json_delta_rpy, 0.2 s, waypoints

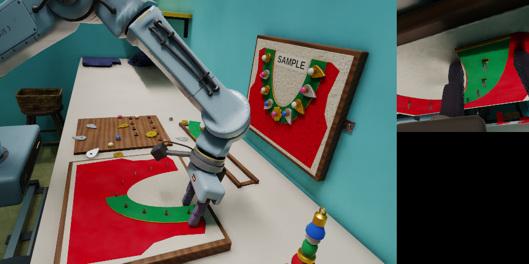R 528 -309 42, -30 3 -95, -11 -99 0, 48. Base. Camera 371 -696 385, 36 84 -41, 93 -36 8

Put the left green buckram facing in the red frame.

{"arm": {"position": {"x": 0.3, "y": 1.5, "z": 5.0}, "rotation": {"roll": 0.8, "pitch": -0.2, "yaw": 0.0}}}
